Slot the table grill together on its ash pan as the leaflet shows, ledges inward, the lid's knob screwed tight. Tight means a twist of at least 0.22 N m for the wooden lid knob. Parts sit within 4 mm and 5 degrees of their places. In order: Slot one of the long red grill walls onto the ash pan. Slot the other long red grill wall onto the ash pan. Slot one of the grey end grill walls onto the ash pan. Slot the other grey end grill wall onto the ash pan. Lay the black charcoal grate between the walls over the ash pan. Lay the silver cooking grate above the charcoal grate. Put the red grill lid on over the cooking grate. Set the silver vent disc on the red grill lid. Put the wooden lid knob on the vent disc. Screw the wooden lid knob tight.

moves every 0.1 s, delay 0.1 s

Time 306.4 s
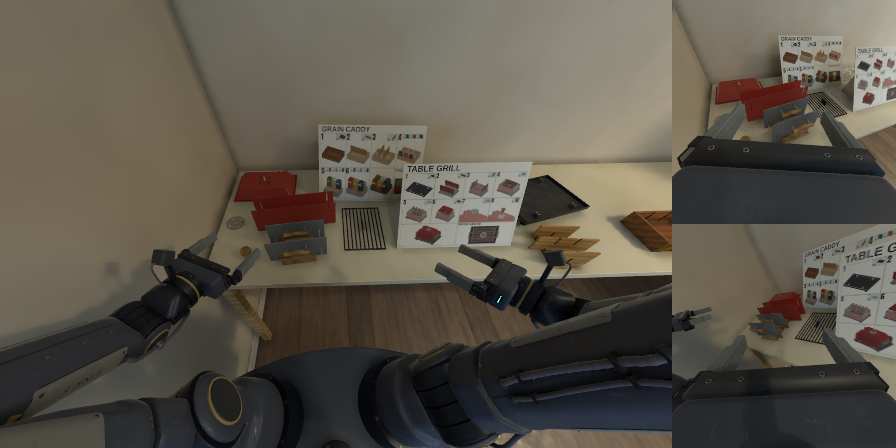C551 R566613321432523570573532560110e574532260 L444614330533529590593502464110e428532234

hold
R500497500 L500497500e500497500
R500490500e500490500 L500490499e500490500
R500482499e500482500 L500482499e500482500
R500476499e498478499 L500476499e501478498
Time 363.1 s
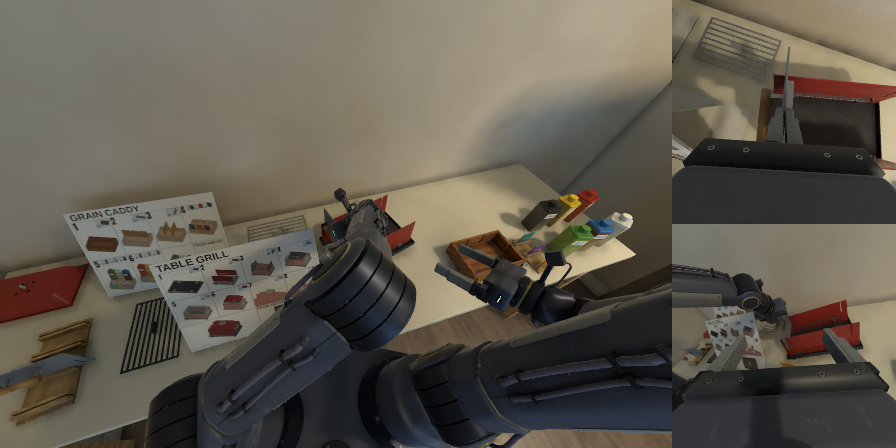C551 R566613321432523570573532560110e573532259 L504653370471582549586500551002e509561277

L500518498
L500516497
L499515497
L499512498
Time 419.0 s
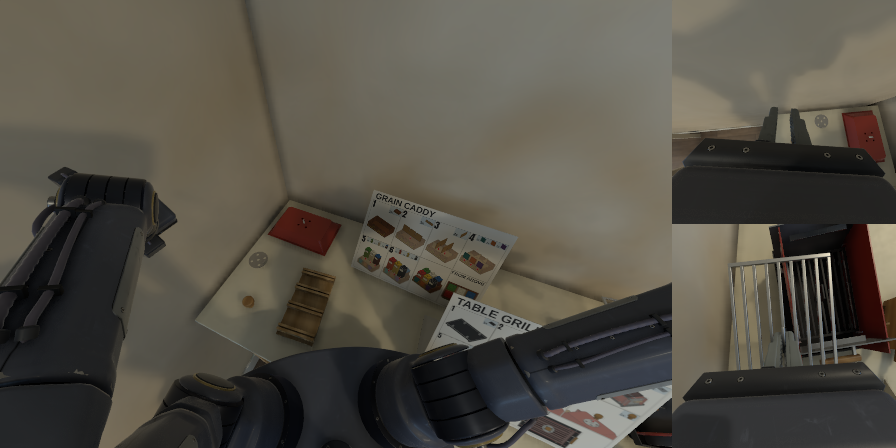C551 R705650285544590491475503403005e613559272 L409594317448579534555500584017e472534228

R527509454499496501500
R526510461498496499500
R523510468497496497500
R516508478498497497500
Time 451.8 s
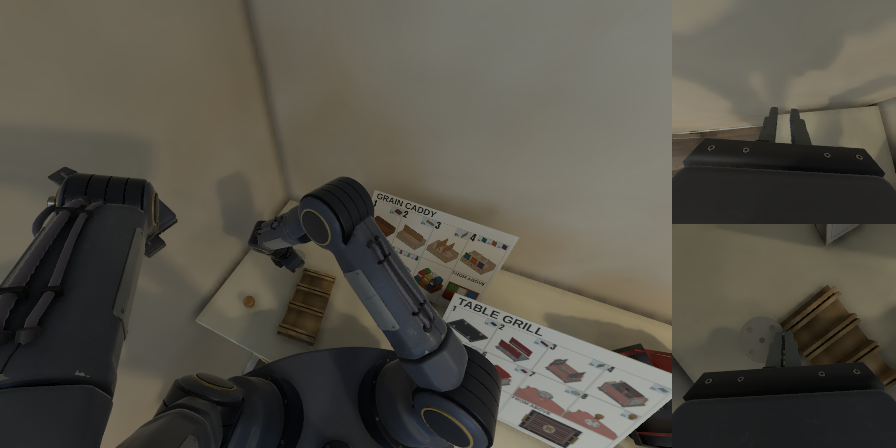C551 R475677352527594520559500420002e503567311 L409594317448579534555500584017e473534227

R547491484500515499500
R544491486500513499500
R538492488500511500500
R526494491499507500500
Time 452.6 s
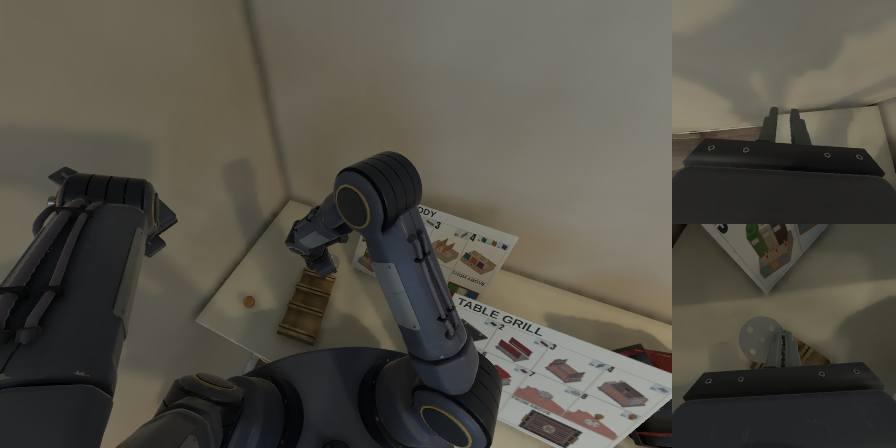C551 R500673344532594512537500407002e516553308 L409594317448579534555500584017e473534227

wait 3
R500499499
hold
hold
B496502500
B486508500
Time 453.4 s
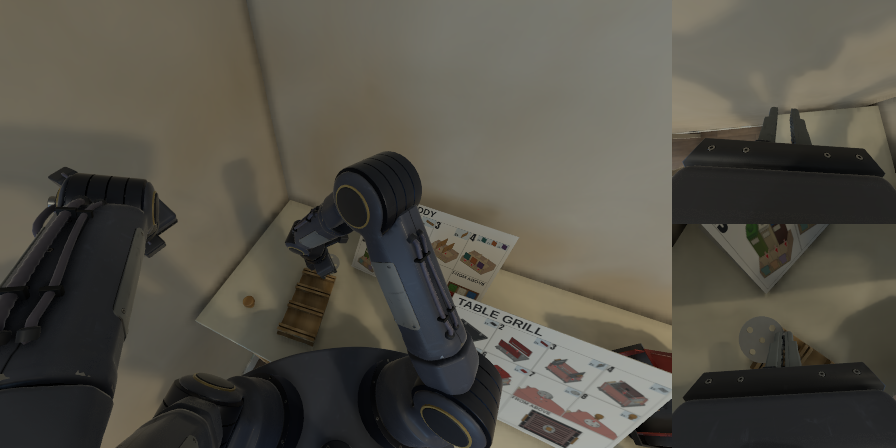C551 R500673344532594512537500407002e516554308 L409594317448579534555500584017e473534227

R499499498 B476515500
R498498496 B473517500
B480512500
B490503500
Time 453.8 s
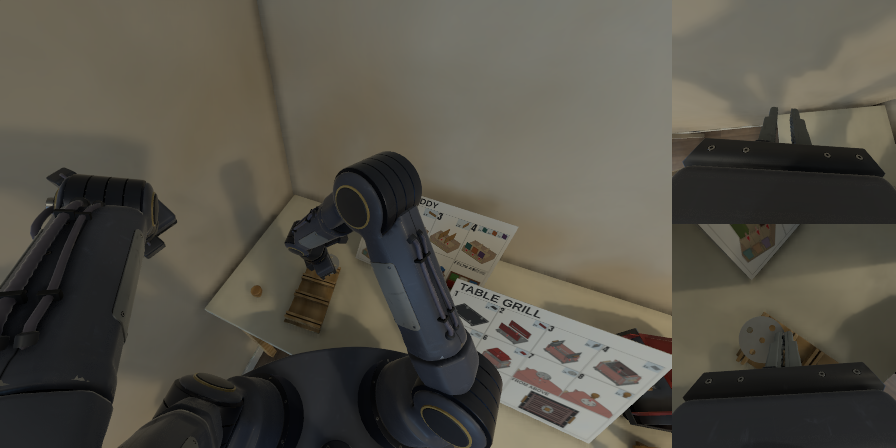C551 R500673345532594513537500407002e517553310 L409594317448579534555500584017e474534229

B493490500
B488476500
B480463500
B474455499
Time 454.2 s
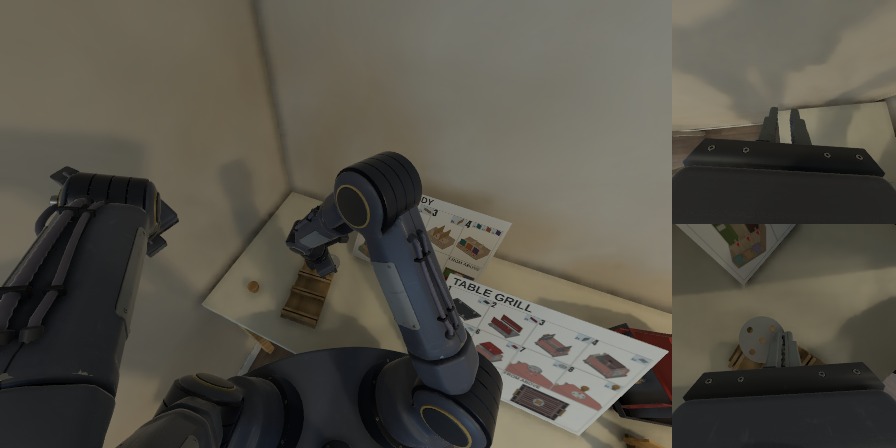C551 R501673344532594512537499407002e516554308 L410594317448579533555501584017e472534227

B472453499
B473454500
B477460500
B483469500
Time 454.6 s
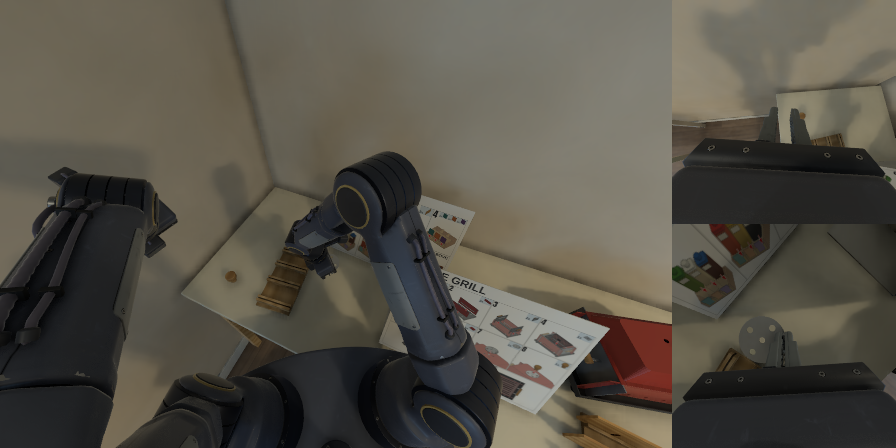C551 R500673345532594512537500407002e513554310 L409594317448579534555500584017e470534228

B490483500
hold
R497499500500500499500
hold
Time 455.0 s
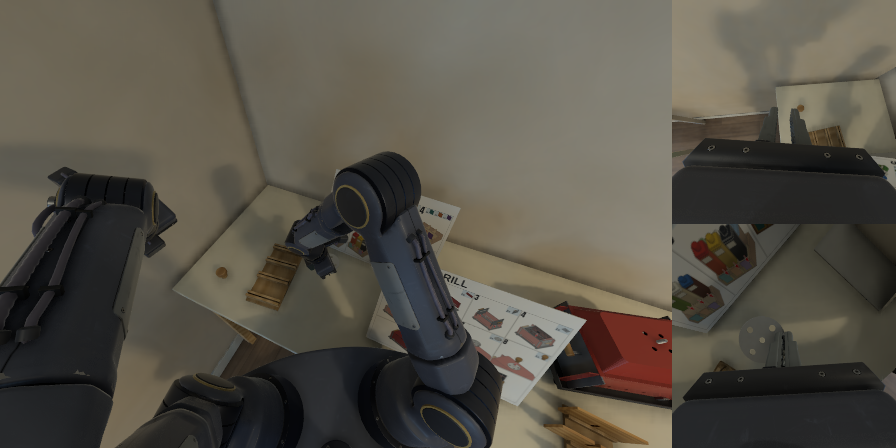C551 R500673345532594512537500407002e516554309 L409594317448579534555500584017e472534228

hold
hold
hold
hold
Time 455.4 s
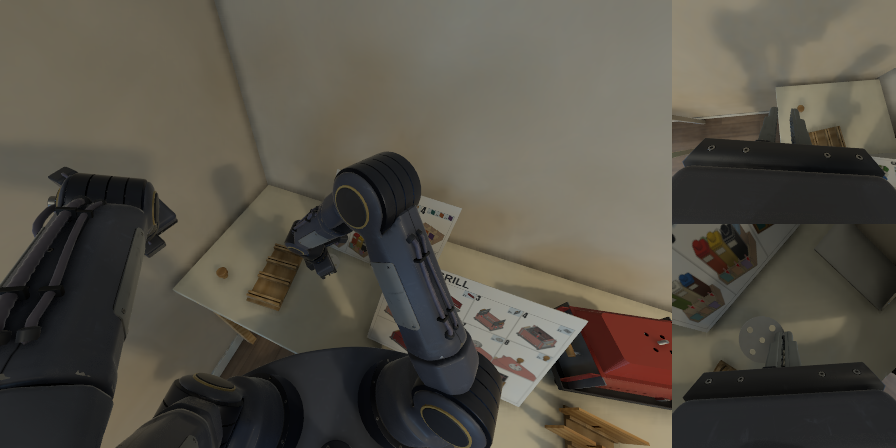C551 R500673344532594512537500407002e516554308 L409594317448579534555500584017e473534227

R505496500500503500500
R511492500500507500500
R521485501501513501500
R530479502501519501500
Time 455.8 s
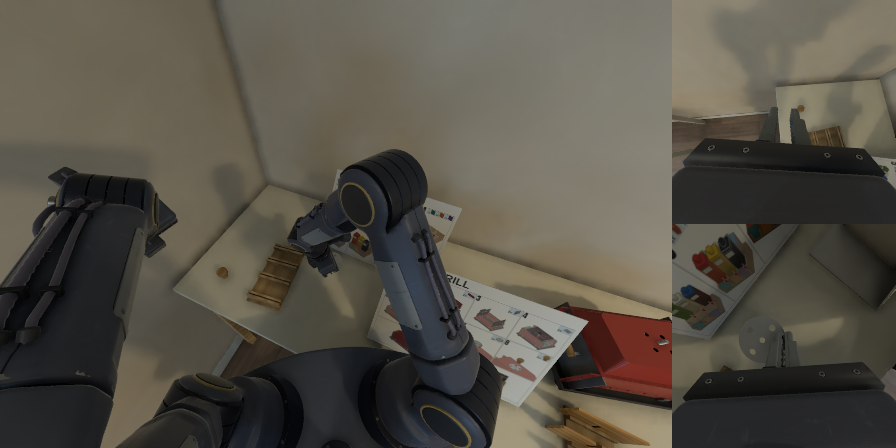C551 R503671345533594510531500405002e518553308 L409594317448579534555500584017e473534227

R539473504500525501500
R543470504500528501500
R543470504500528501500
R543470503501528501500
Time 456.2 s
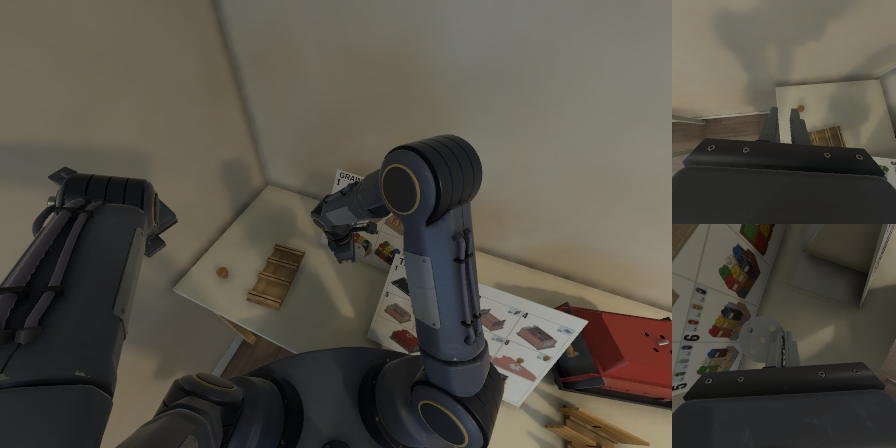C551 R520659347532595499493501400002e530546306 L409594317448579534555500584017e473534227

R544472501501528501500
R545476497500526501500
R546481492500524500500
R548485488500524500500
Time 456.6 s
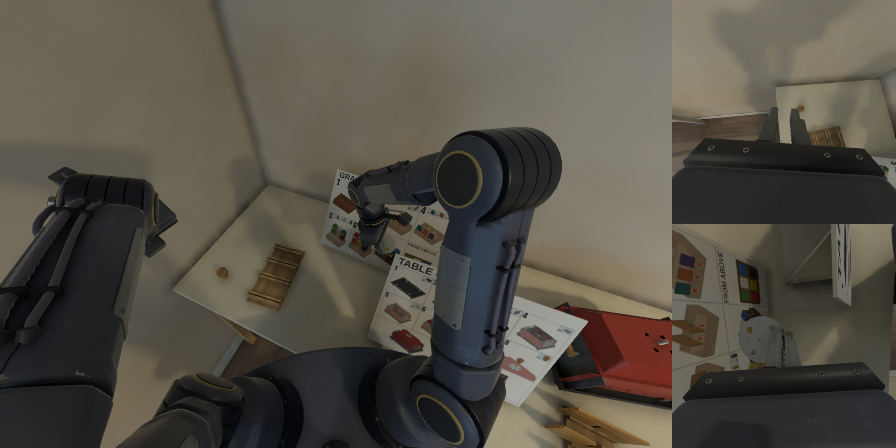C551 R539648347527595487454501411002e545540302 L409594317448579534555500584017e472534227

R548488485500523500500
R549489484500522500500
R549489484500522499500
R550489484500522499500
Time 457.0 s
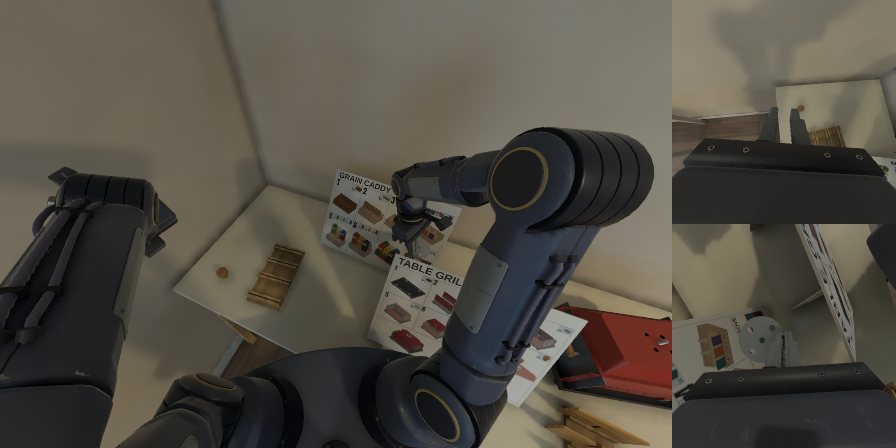C551 R560643341521595478427501432002e557537295 L409594317448579534555500584017e472534227

R549489484500522500500
R548489483500521500500
R548489484500521500500
R547490484500520500500e511500493
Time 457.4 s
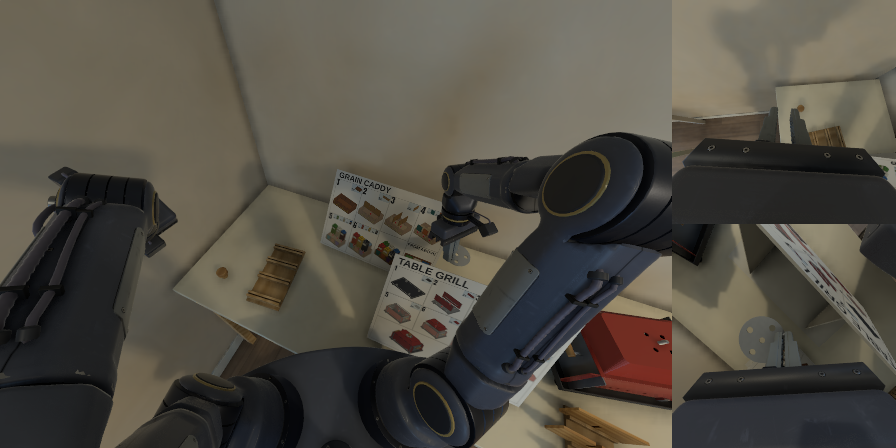C551 R582638334512595473408500460002e566535289 L409594317448579534555500584017e472534227

R548492482499516500500
R548494480498512499500
R549496478497508499500
R547498477497504500500
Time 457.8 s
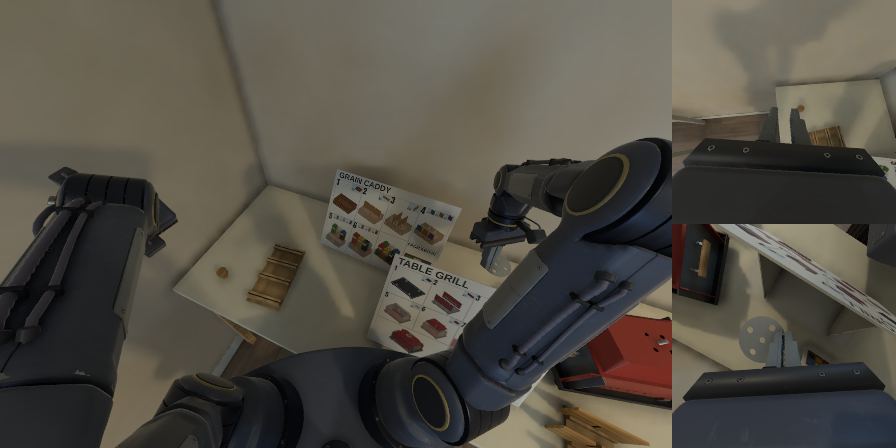C551 R603636327506595469402500482002e571536286 L409594317448579534555500584017e472534227

R547499476496503500500
R547499476496503500500
R547499477497502500500
R548498476497502499500
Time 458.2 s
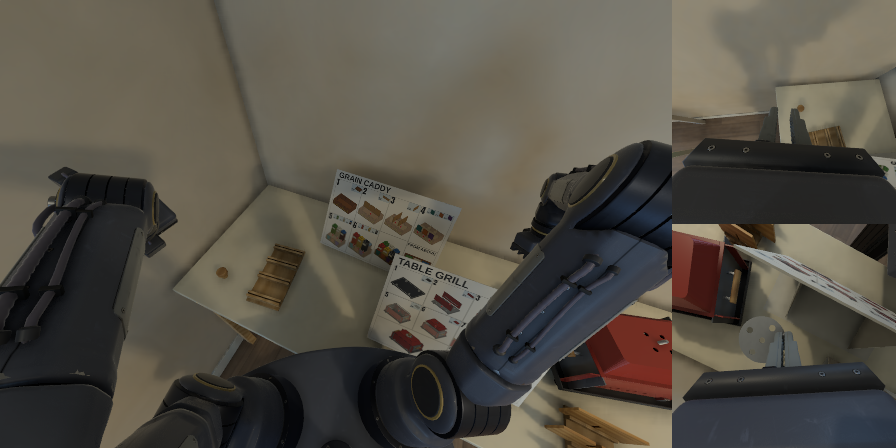C551 R624635317503593463401498487002e576538289 L409594317448579534555500584017e472534227

R548498475496503499500
R547499476496503499500
R548500476498503499500
R546502476499504499500
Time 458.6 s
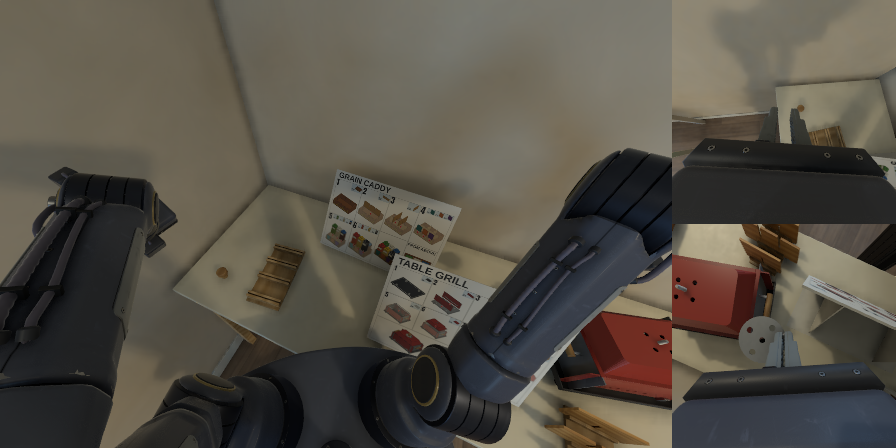C551 R645635307501591458400497491002e583544296 L409594317448579534555500584017e472534227

R546504475500506499500
R546507476502508499500
R545509476504509498500
R544509476504510498500
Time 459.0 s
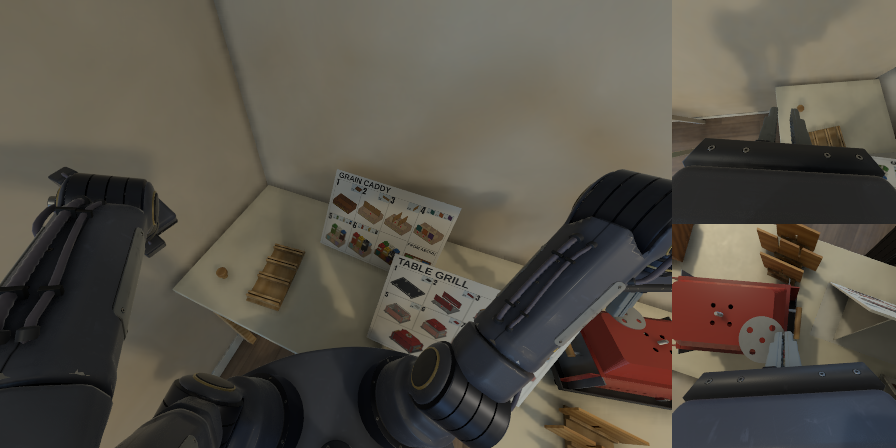C551 R665638296497591459400498501002e595554300 L409594317448579534555500584017e472534227

R540508478504509498500
R534507481503508498500
R523504487502505498500
R514502492502503499500
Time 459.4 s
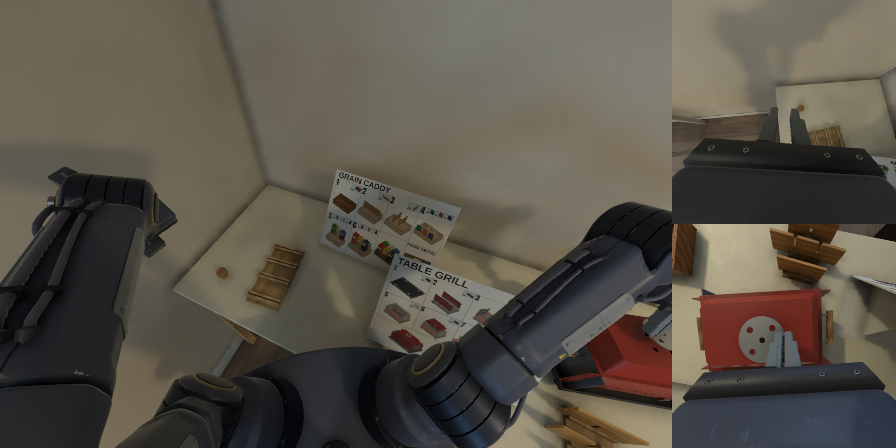C551 R682642288494593464401500514002e608566298 L409594317448579534555500584017e472534227

R505500496
R501500498
hold
hold
hold
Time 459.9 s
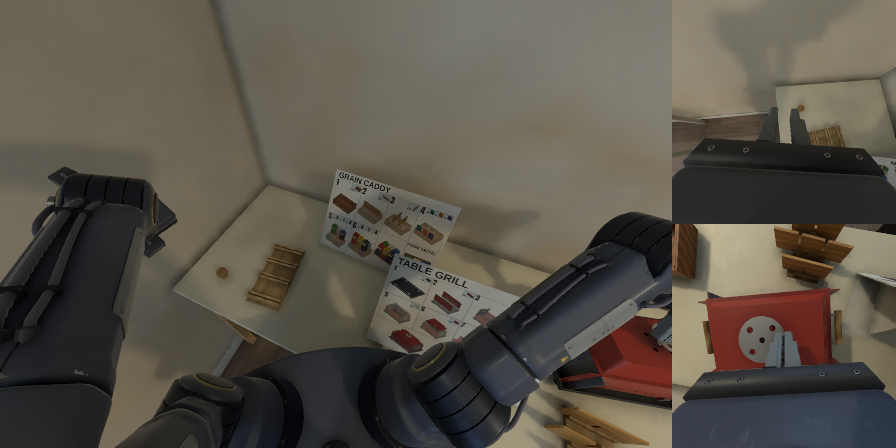C551 R684643287494594466401500516002e612569296 L409594317448579534555500584017e472534227

hold
R498498500
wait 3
R499499499
R498500499
R498502499
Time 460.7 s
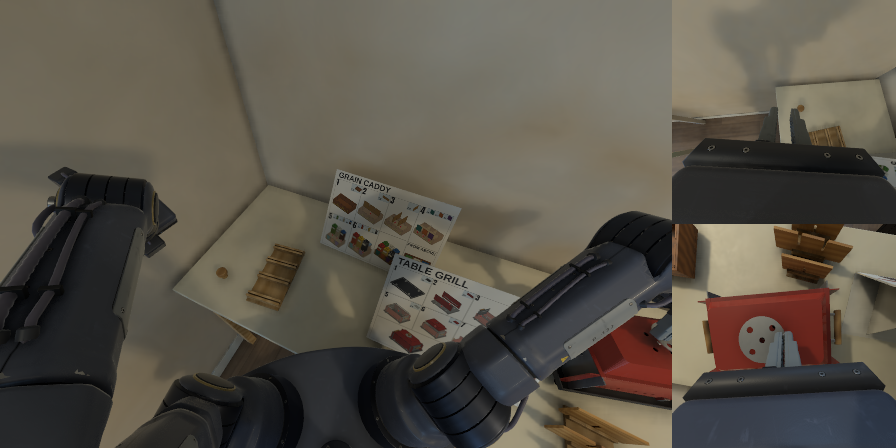C551 R684643287494594466401500516002e612569296 L409594317448579534555500584017e472534227

R498504498
R498505498
R499505499
R499505500
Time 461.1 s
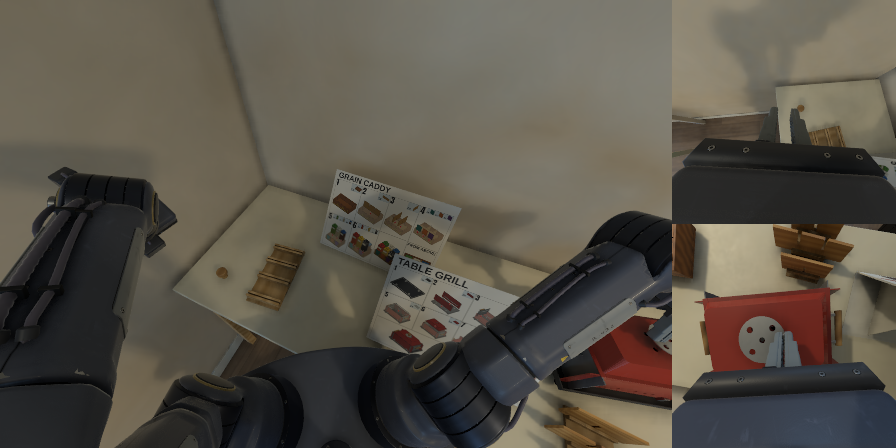C551 R684644286494594466401500516002e612569297 L409594317448579534555500584017e472534227

R499504499
R499504499
R499504499
R499505500
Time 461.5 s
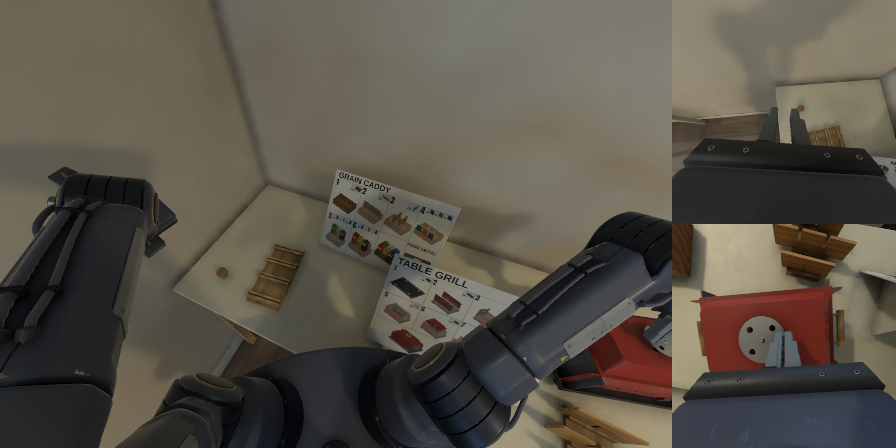C551 R684647286494594466401500516002e612570297 L409594317448579534555500584017e472534227

R499505500
R499504499
R499503499
hold
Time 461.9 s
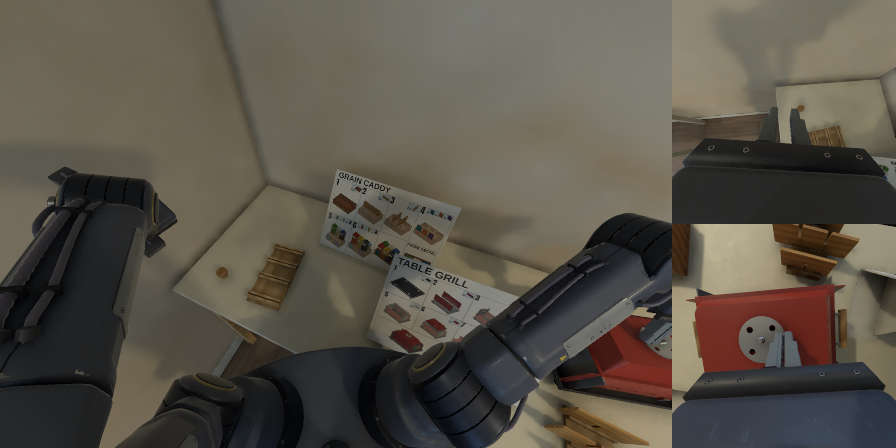C551 R684649286494594466401500516002e613571297 L409594317448579534555500584017e472534227

hold
R499500500500500500515
R499499499
hold
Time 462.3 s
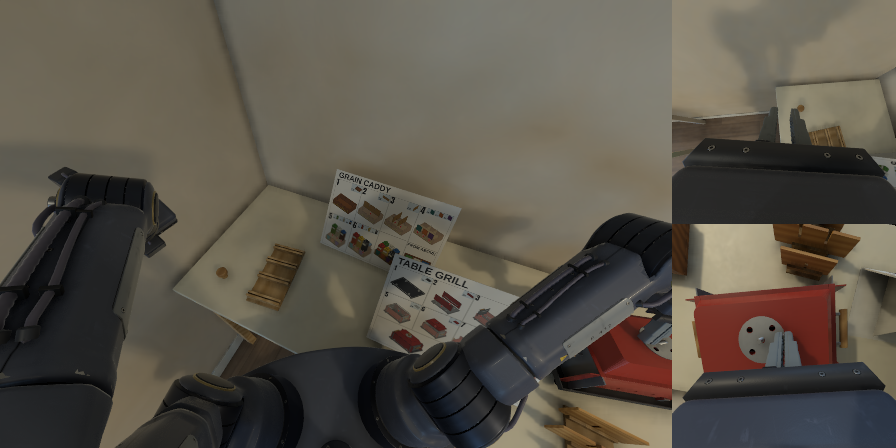C551 R684650286495594466401500516003e613571297 L409594317448579534555500584017e472534227

hold
hold
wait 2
R498494500e498499503 L494499501499501499506
R497488500500498500500e495495503 L488499504498501497512
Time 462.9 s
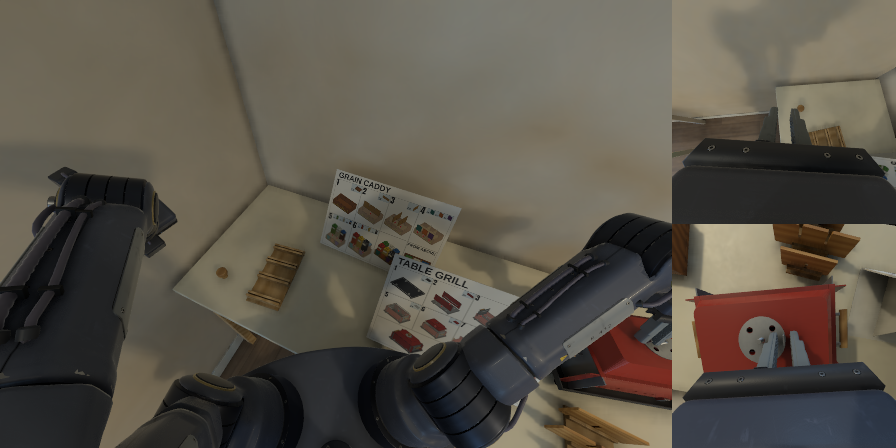C551 R684650286494594466401500516017e613571297 L409594317448579534555501583017e472534227

R494480500499493499500 L477499508497502495500
R490475500498487499500 L468499511496503493516
R485471501496481499500 L463499514495504492500
R482470502495476499500 L464501517494504491504
